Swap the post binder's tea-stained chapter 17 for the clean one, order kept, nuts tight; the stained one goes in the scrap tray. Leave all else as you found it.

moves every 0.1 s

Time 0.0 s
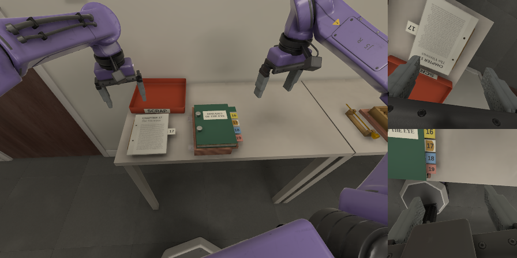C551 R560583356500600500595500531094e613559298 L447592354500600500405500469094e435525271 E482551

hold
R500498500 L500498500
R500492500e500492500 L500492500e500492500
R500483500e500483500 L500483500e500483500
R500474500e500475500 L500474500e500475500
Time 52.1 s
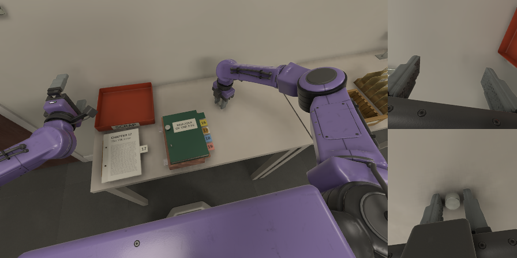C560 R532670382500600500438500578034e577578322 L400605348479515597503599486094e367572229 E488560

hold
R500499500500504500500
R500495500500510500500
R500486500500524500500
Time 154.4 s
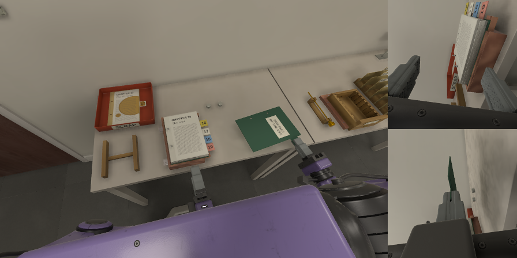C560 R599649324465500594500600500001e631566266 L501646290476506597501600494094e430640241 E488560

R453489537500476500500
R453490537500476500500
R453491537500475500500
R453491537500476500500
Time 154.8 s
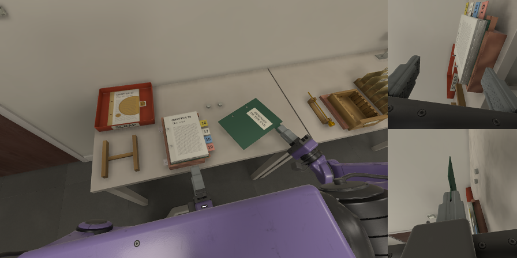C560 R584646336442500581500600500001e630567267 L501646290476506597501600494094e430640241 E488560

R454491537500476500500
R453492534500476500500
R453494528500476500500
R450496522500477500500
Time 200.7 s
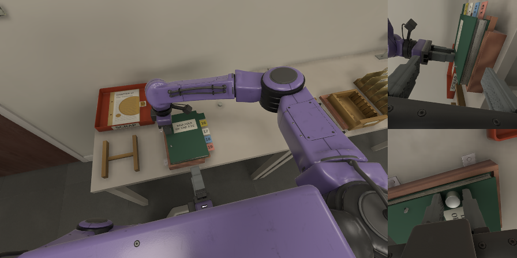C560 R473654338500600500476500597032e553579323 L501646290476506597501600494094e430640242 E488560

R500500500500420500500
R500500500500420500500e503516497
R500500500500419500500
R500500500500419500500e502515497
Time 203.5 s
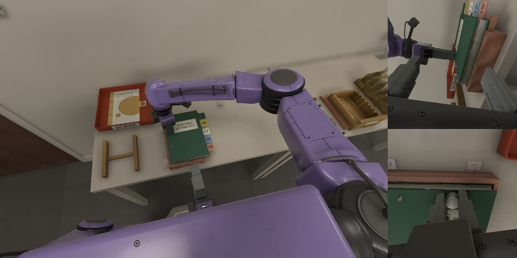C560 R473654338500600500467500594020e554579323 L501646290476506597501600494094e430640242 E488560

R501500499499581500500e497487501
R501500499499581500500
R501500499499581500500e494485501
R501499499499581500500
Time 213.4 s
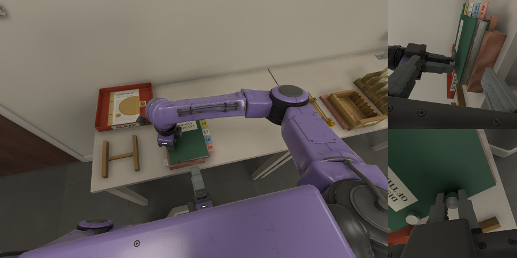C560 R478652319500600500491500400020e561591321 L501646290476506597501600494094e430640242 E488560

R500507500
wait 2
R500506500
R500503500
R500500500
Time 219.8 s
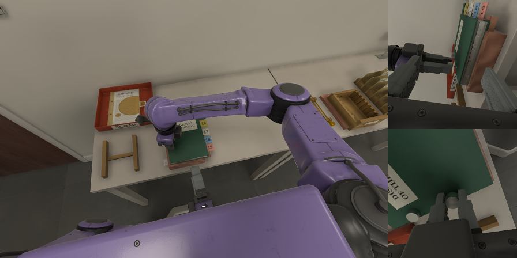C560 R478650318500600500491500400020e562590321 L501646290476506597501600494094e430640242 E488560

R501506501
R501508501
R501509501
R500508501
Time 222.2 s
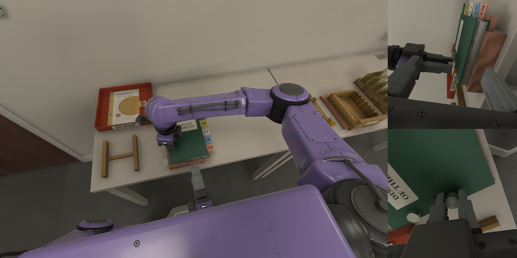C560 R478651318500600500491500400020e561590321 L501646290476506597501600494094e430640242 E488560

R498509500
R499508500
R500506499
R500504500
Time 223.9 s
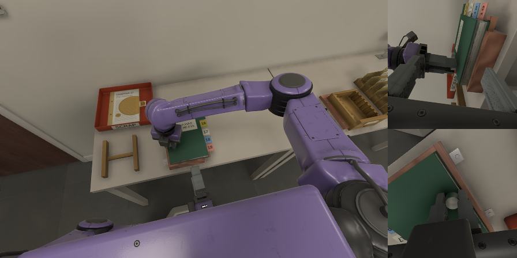C560 R477653319500600500401500514020e559583323 L501646290476506597501600494094e430640242 E488560

R500502500500581500500e497486502
R500502500500581500500
R500502500500582500500e496485502
R500502500500582500500
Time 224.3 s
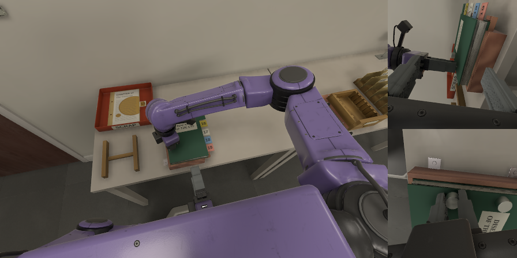C560 R477653319500600500449500586020e558578324 L501646290476506597501600494094e430640242 E488560

R500502500500582500500e494487501
R500502500500581500500
R500502500500581500500e495484501
R500502500500581500500e493482500
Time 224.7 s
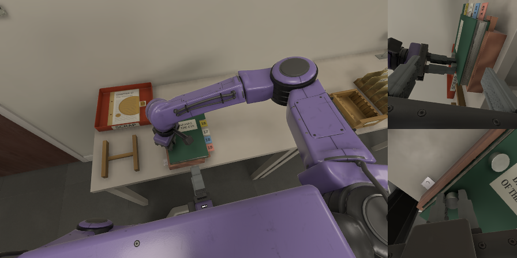C560 R477653319500600500546500589020e557572324 L501646290476506597501600494094e430640242 E488560

R500502500500581500500e494484500
R500502500500582500500 Le500498500
R500502500500582500500
R500502500500582500500e491479498
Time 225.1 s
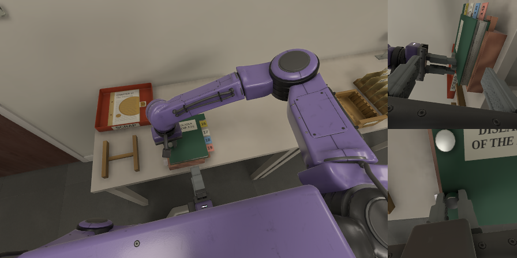C560 R477654319500600500598500520020e554567324 L501647290476506597501600494094e430640242 E488560

R500502500500581500500
R500502500500577500500e490480497
R500502500500556500500
R500502500500532500500
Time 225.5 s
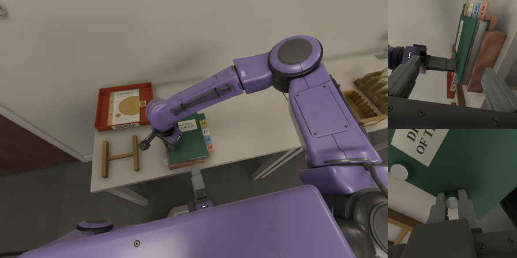C560 R477653319500600500585500447020e551560323 L501646290476506597501600494094e430640242 E488560

hold
hold
hold
hold
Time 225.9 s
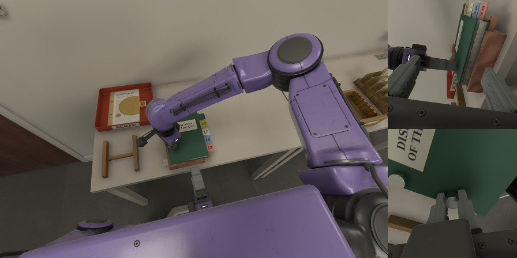C560 R477654319500600500573500432020e551559323 L501646290476506597501600494094e430640242 E488560

R500502500500500500512
hold
hold
hold
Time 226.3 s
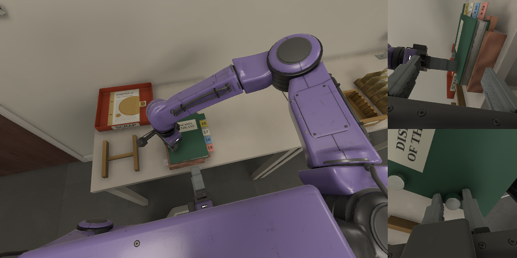C560 R477654318500600500573500432032e551559323 L501646290476506597501600494094e430640242 E488560

R500499499500487500500
R500499499500463500500e506511502
R500500500500440500500
R500500500500426500500e510521503
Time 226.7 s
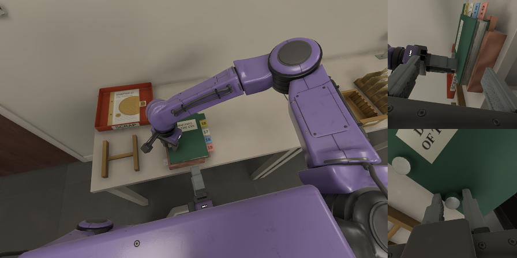C560 R477654318500600500594500467032e552561323 L501646290476506597501600494094e430640242 E488560

R500500501500421500500e511523503
R500500500500420500500 Le500500500
R500501500500420500500
R500501500500420500500
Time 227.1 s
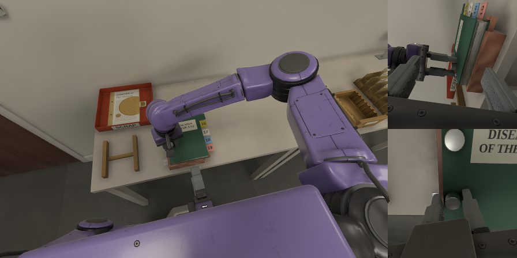C560 R477654318500600500585500552032e555569324 L501646290476506597501600494094e430640242 E488560

R500500500500419500500e507516500
R500500500500419500500e507516500
R501500500500419500500e506520499 Le500500500
R500500500500419500500
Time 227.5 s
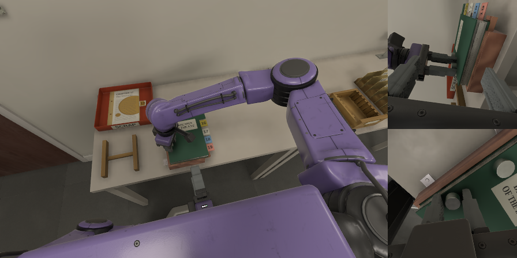C560 R477653318500600500513500599032e557574324 L501646290476506597501600494094e430640242 E488560

R500499500500420500500e504518498
R500501500500420500500
R500501500501420500500e505517498
R500501500501419500500e504516498
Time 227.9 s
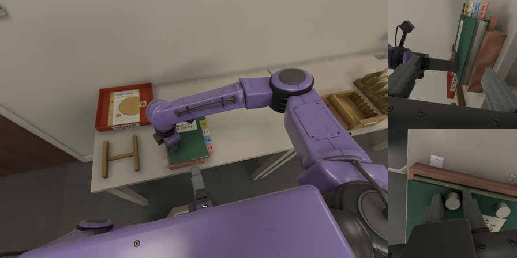C560 R477654319500600500431500572032e559580324 L501647290476506597501600494094e430640242 E488560

R500500500500419500500e504519497
R500500500500419500500
R500500500500420500500e503516497
R500500500500420500500
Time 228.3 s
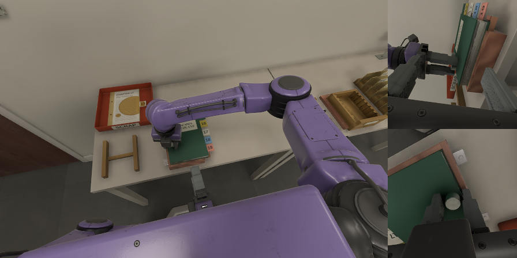C560 R477654318500600500400500491032e560585323 L501646290476506597501600494094e430640242 E488560

R500500499500419500500e503517496
R500499500500419500500
R500500500500419500500e503515496
R500500500500420501500e503514496
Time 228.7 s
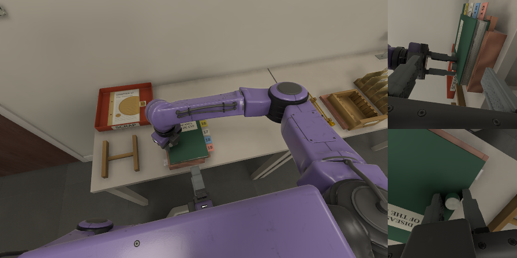C560 R477654318500600500445500417032e560589322 L501646290476506597501600494094e430640242 E488560

R500501500500433500500
R500500500500457500500
R500500500500479500468
hold
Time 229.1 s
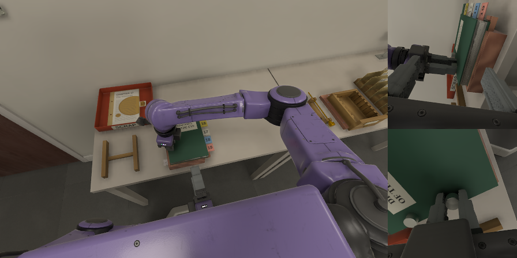C560 R477654318500600500491500400021e561592321 L501646290476506597501600494094e430640242 E488560

hold
hold
R500500500500514500500e501500500
R500500500500538500500e500497501
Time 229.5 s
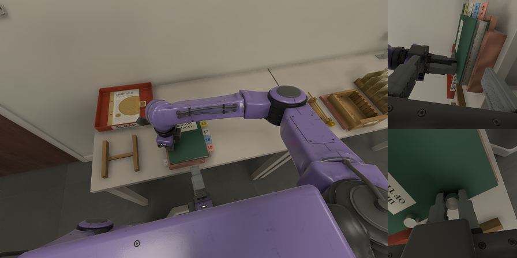C560 R477654318500600500485500401020e561592321 L501646290476506597501600494094e430640242 E488560

R500500500500561500500
R500500500500574500500e500489503
R500500500500579500500
R500500500500580500500e499488503
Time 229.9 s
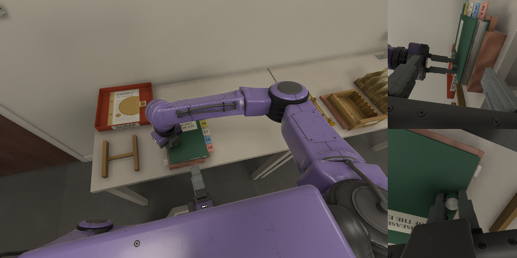C560 R477654318500600500419500441020e560589322 L501646290476506597501600494094e430640242 E488560

R500500500500580500500
R500500500500580500500e499487503
R500500500500581500500e498486503
R500500500500581500500e497488502
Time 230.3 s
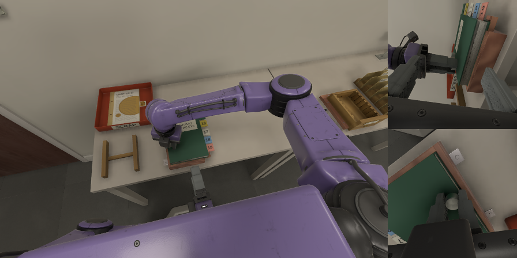C560 R477654318500600500403500526020e560584323 L501646290476506597501600494094e430640242 E488560

R500500500500581500500
R500500500500580500500e496485502
R500500500500580500500
R500499500500581500500e497484502
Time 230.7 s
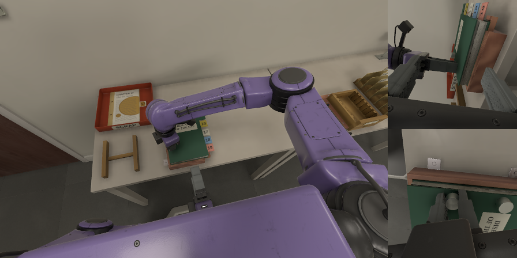C560 R477654318500600500460500591020e559579324 L501647290476506597501600494094e430640242 E488560

R500499500500581500500e497482502
R500499500500581500500e494485501
R500499500500581500500
R500499500500581500500e494481501
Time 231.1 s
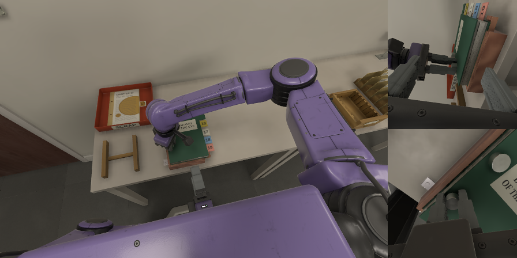C560 R477654318500600500547500589020e557574324 L501646290476506597501600494094e430640242 E488560

R500499500500581500500e494482500
R500499500500580500500
R500499499500580500500e492481499
R500499499500580500500
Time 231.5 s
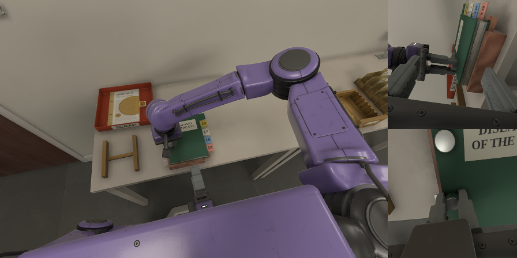C560 R477654318500600500598500519020e555567324 L501646290476506597501600494094e430640242 E488560

R500499499500581500500e492481498
R500499499499581500500
R500499499500567500500e494485498
R500499499500543500500
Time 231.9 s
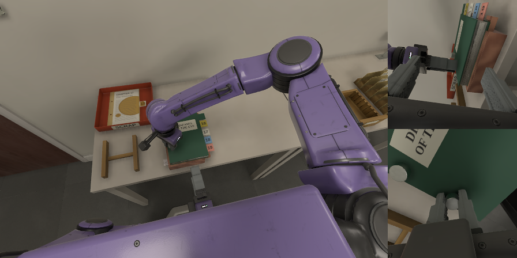C560 R477654318500600500584500446020e552561323 L501646290476506597501600494094e430640242 E488560

hold
R500499500500507500500
hold
hold
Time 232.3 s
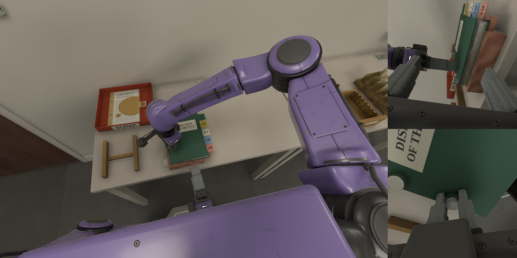C560 R477654318500600500573500432020e551560323 L501647290476506597501600494094e430640242 E488560

R500499500500500500512
hold
hold
hold
R500500500500496500500
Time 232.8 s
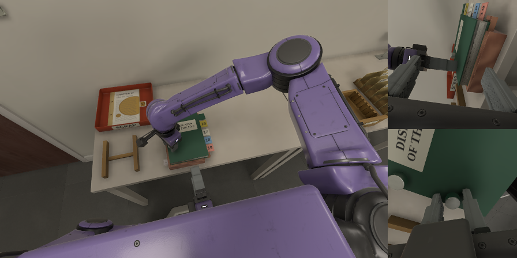C560 R477654318500600500573500432032e551560323 L501647290476506597501600494094e430640242 E488560

R500500500500475500500
R500500499500451500500e507513502
R500500499500431500500
R500500500500423500500e511523503
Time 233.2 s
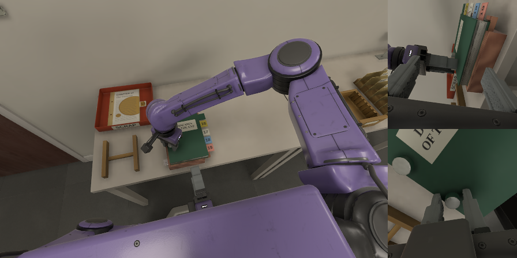C560 R477654318500600500590500457032e553563324 L501646290476506597501600494094e430640242 E488560

R500500501500420500500 Le500501500
R500500500500419500500
R501501500500419500500e506519501
R500500500500419500500e506517500
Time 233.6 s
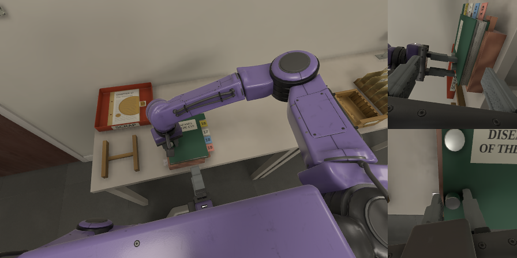C560 R477654318500600500591500542032e556569324 L501646290476506597501600494094e430640242 E488560

R500500500500420500500e507517500
R500500500500420500500e506520499
R500500500500420500500
R500500500501419500500e506516499
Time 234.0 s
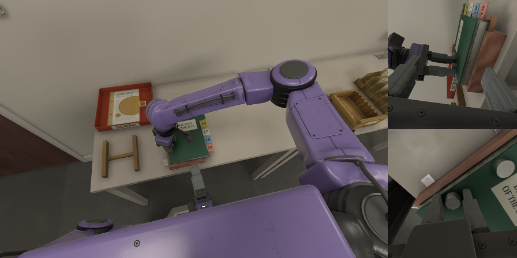C560 R477654318500600500513500599032e558576324 L501646290476506597501600494094e430640242 E488560

R500501500501419500500e504518498
R500500500500419500500
R500499500500420500500e504515498
R500500500500420500500e504515498
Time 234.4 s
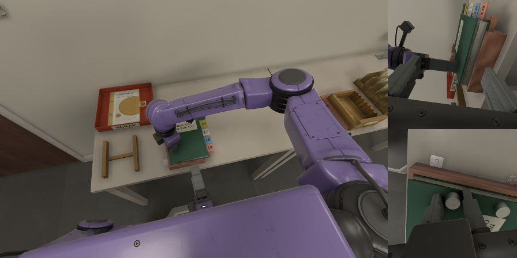C560 R477654318500600500431500572032e559581323 L501647290476506597501600494094e430640242 E488560

R500501499500419500500e504518497
R500500500500419500500
R500500500500419500500e503514497
R500500500500420500500e503514497
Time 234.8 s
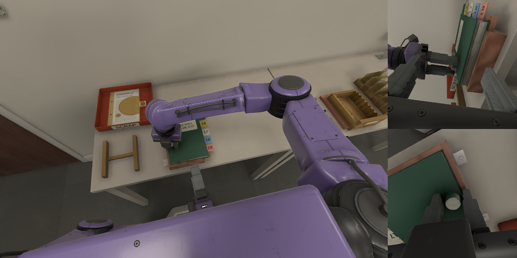C560 R477654318500600500400500502032e560585323 L501646290476506597501600494094e430640242 E488560

R500500500500420500500e503517496
R500500500500420501500
R500500500500419501500e503514496
R501500500500423500500e502513496
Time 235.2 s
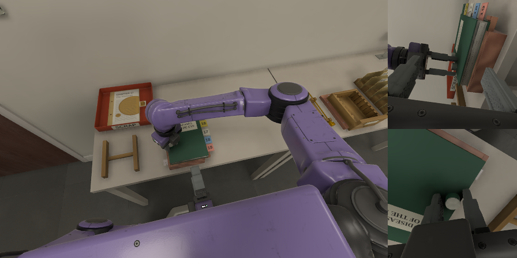C560 R477654318500600500445500417032e561590321 L501646290476506597501600494094e430640242 E488560

R500500500500444500500
R500500500500468500468
hold
R500500500
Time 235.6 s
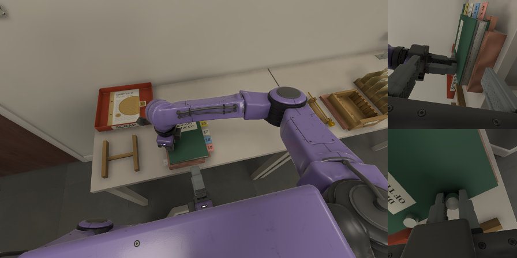C560 R477654318500600500491500400021e561592321 L501646290476506597501600494094e430640242 E488560

hold
R500500500500505500500
R500500500500525500500e500497501
R500500500500549500500
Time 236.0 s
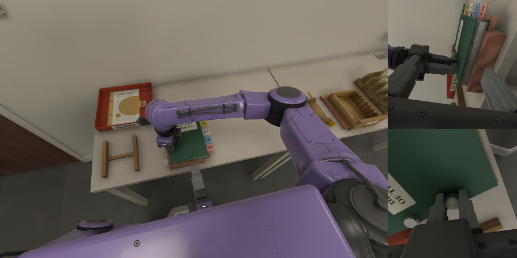C560 R477654318500600500485500401021e561592321 L501646290476506597501600494094e430640242 E488560

R500500500500569500500e499490503
R500500500500577500500
R500500500500580500500e499488503
R500500500500580500500
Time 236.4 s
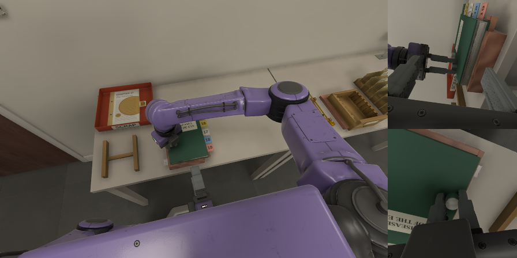C560 R477654318500600500420500441021e560588322 L501646290476506597501600494094e430640242 E488560

R500500500500581500500e498487503
R500500500500581500500e498487503
R500500500500581500500
R501500500500581500500e497484503
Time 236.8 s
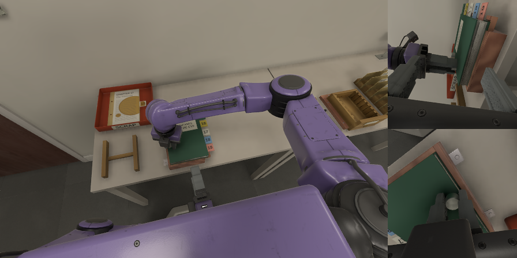C560 R477654318500600500403500526021e560584323 L501646290476506597501600494094e430640242 E488560

R501500500500581500500e497486502
R501500500500580500500
R501500500500580500500e497484502
R501500500500580500500e495483502
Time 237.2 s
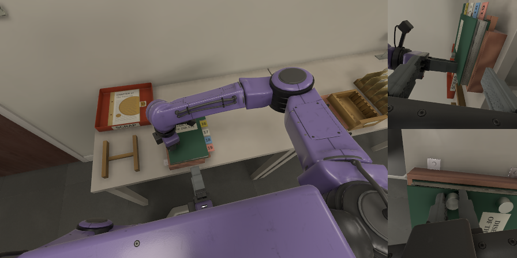C560 R477654318500600500460500591021e559579324 L501647290476506597501600494094e430640242 E488560

R501500500500581500500e495485501
R501500500500581500500 Le500500500
R501499500500581500500
R500499499500581500500
